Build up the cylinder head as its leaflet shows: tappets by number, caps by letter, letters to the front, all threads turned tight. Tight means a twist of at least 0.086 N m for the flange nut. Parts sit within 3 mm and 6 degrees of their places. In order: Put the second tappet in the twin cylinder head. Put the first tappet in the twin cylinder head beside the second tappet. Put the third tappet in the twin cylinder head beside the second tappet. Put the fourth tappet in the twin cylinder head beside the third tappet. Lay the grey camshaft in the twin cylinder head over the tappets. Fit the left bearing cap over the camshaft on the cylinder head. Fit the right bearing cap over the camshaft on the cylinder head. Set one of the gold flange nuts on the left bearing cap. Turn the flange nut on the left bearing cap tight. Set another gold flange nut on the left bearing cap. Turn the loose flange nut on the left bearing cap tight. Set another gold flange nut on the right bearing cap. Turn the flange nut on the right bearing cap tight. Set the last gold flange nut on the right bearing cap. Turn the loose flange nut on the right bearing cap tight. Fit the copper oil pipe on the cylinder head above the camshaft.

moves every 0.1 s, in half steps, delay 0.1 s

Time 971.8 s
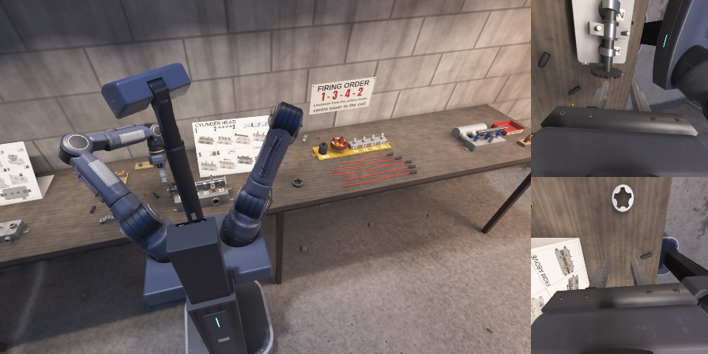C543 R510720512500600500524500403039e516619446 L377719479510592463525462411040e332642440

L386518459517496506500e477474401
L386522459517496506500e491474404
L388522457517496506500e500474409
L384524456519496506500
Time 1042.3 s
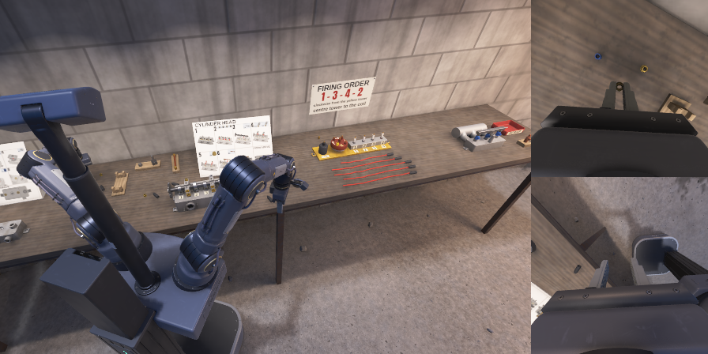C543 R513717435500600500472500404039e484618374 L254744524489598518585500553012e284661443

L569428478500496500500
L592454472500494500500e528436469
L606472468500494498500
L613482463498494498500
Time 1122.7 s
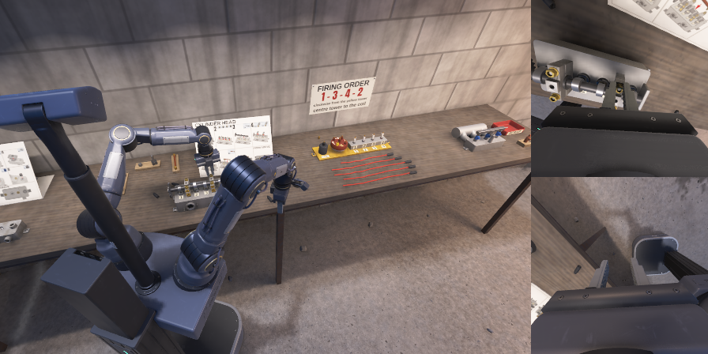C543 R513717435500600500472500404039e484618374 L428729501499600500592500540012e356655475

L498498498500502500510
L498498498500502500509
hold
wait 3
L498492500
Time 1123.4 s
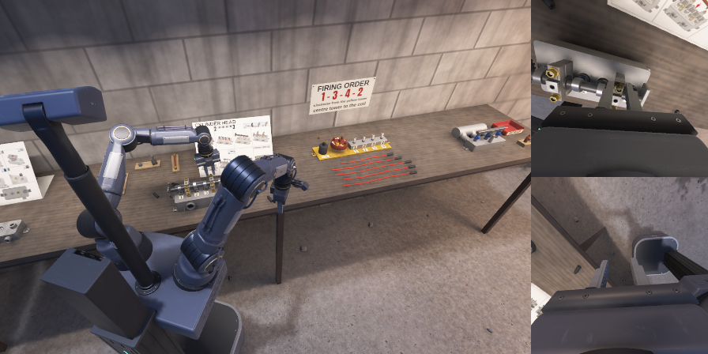C543 R513717435500600500472500404039e484618374 L428728500499600500592501539021e356655475

L498478500
L498460500
L496446500
L485452508502500500511
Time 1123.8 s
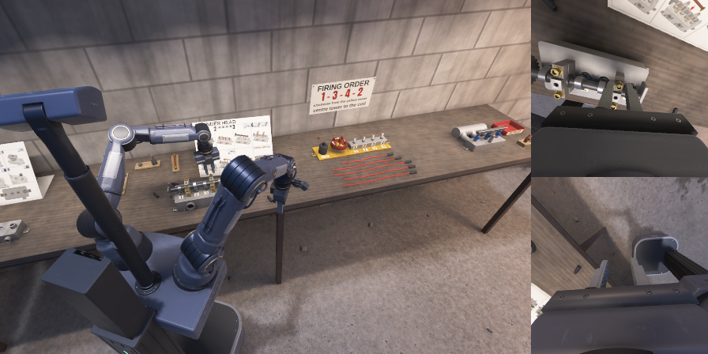C543 R513717435500600500472500404039e484618374 L428724501499600500592501539021e356653474

L471472523504502500500e480496500
L451496541504502500500
L431510556506504503500
L415518569508504503500
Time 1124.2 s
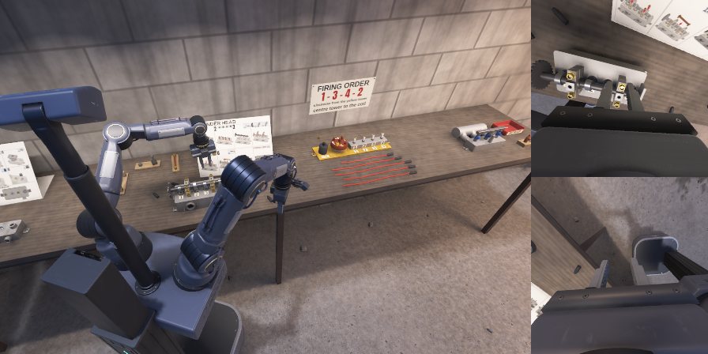C543 R513717435500600500472500404039e484618374 L423718506499600502593500538032e352651473

L408522578508506503500e449516504
L402524583508506503500e451522506
L402524583508504503500e455522507
L404520579510504503500e461520506
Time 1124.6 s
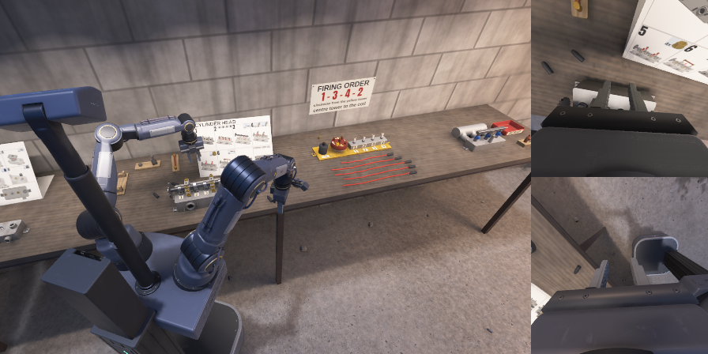C543 R513717435500600500472500404039e484618374 L404723522497600508594500534032e341654474

L402522581510504503500e463524506
L402524581508506503500e469530506
L404522581508506503500e477532509
L411524576510504503500e481534510
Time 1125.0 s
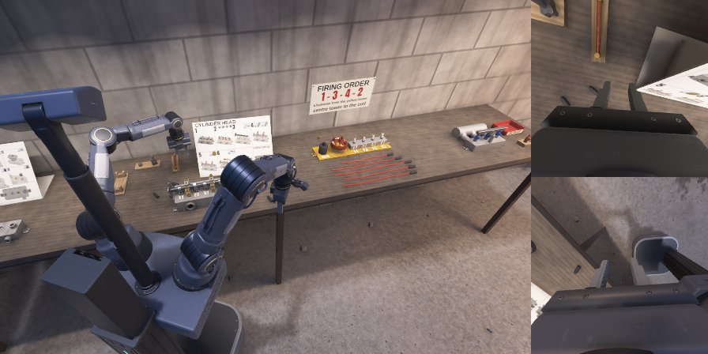C543 R513717435500600500472500404039e484618374 L384728540496599513595500531032e333659475

L420524567508504503500
L435536555506504501500
L453554541506502501500
L471558523
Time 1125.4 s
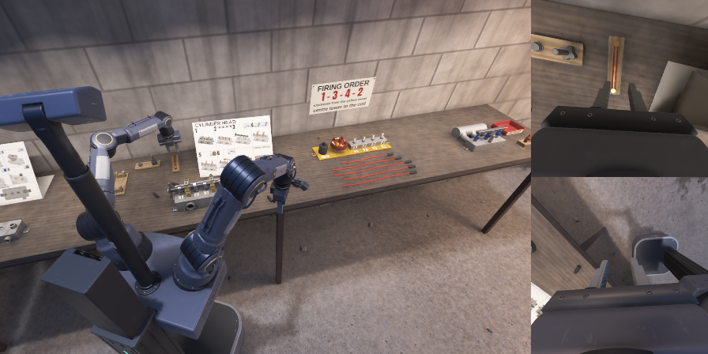C543 R513717435500600500472500404039e484618374 L367734555495598518596500528032e330666478

L487546509
L496528500
L500512498
hold
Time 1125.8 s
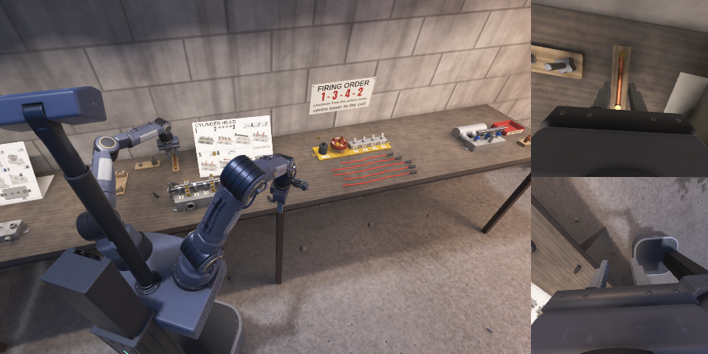C543 R513717435500600500472500404039e483618374 L363744559495598520596500528032e330672479

hold
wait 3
L502498496
hold
hold
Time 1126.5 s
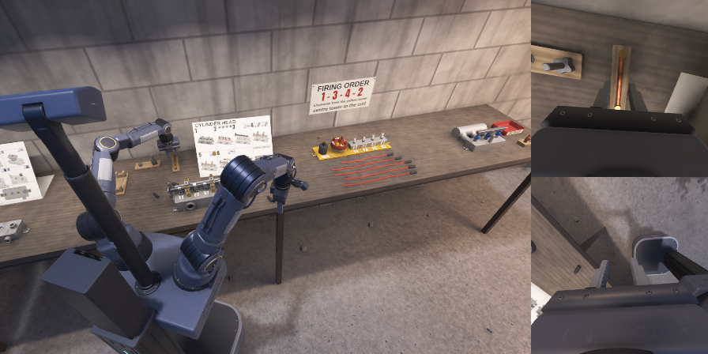C543 R513717435500600500472500404039e484618374 L364745559495598520596500528032e330672479

hold
L500512498
L500526498
L498536498e499524506
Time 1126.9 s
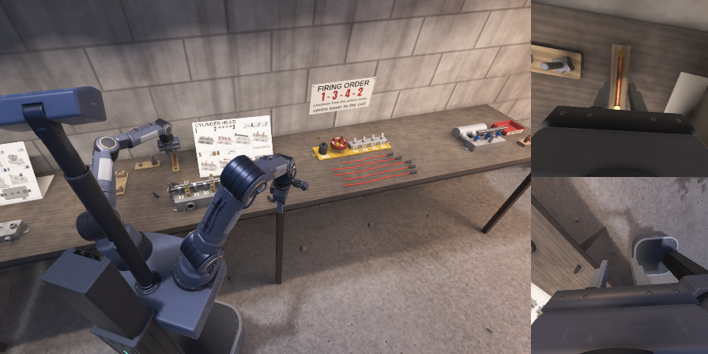C543 R513717435500600500472500404039e484618374 L364746559495598520596500528032e330672479

L498536498e499524506
L498534498e501524506
L498526498
L500514498
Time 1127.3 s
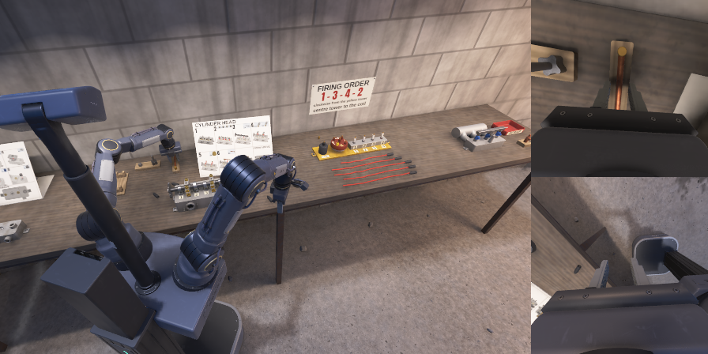C543 R513717435500600500472500404039e484618374 L364753559494598520596500528032e330677480

L500504498
hold
L500500498500500500468
hold
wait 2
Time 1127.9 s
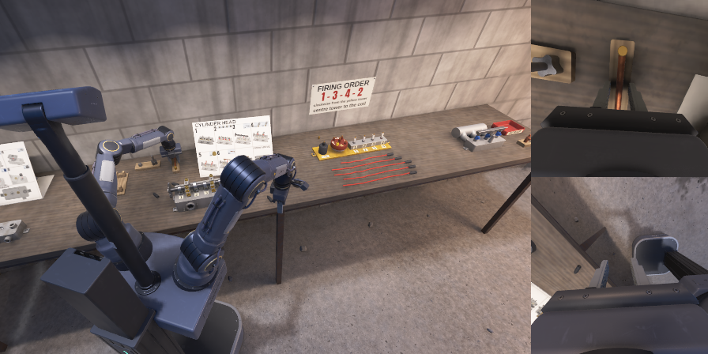C543 R513717435500600500472500404039e484618374 L364755559494598520596500528032e330678481

hold
hold
hold
hold
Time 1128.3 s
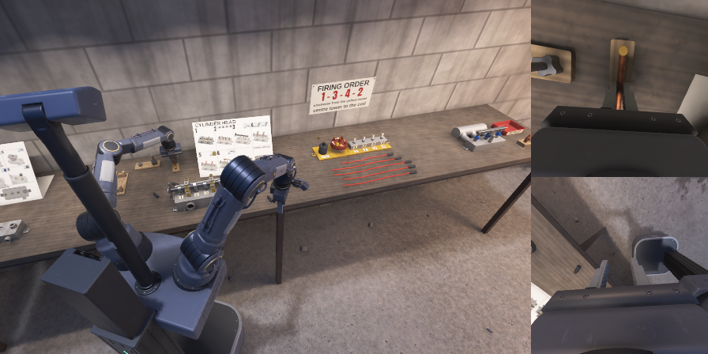C543 R513717435500600500472500404039e484618374 L364755559494598520596500528011e330678481

L498498498
L498484498
L498470498
L500458498
L500462498
L500474498
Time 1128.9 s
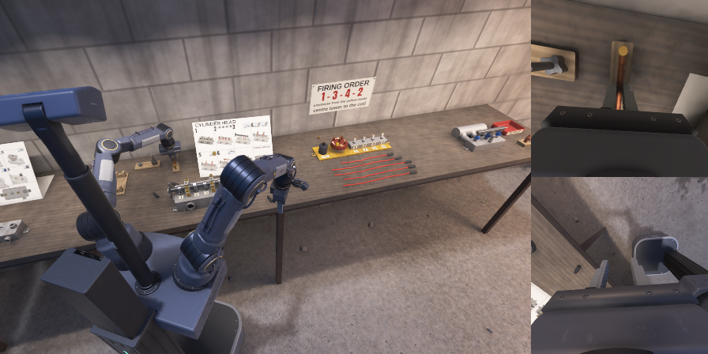C543 R513717435500600500472500404039e483618374 L364751558495598520596500528011e330675480

hold
L498496500
hold
L500496498
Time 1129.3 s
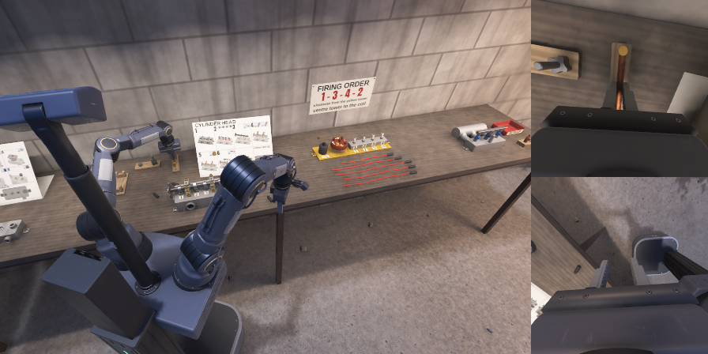C543 R513717435500600500472500404039e484618374 L364747559494598520596500528011e330673480

L500484498
L500466496
L505438491502504500500
L512418481500510500500e493462487
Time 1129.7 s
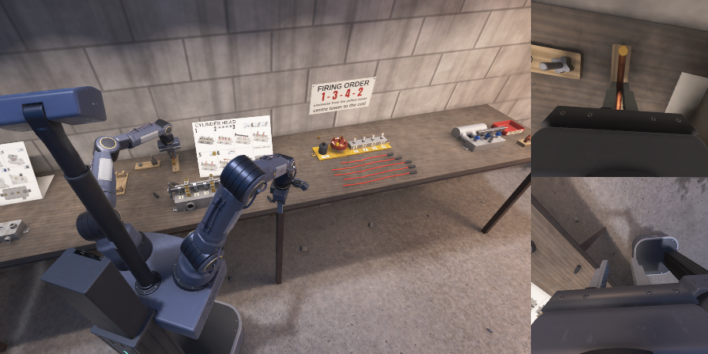C543 R513717435500600500472500404039e483618374 L364744559494598520596500528011e330671479

L526416465500522500500
L538428448500536500500
L550446433500546500500
L559458422500552500500
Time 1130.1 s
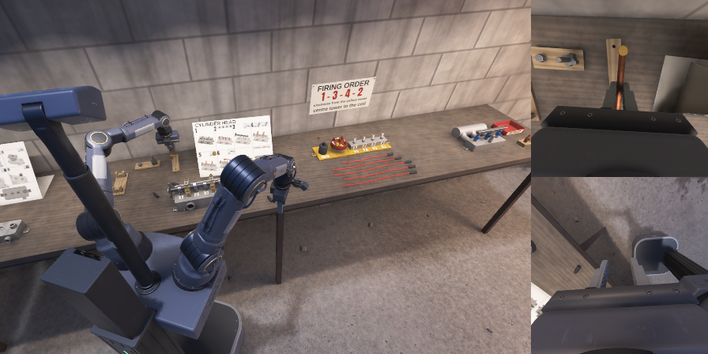C543 R513717435500600500472500404039e484618374 L369728552498598521599500512011e326661475

L562466419498554500500e480470478
L564468417498556500500e484478480
L562472417500556500500e490480485
L562474415500556500500e493482487
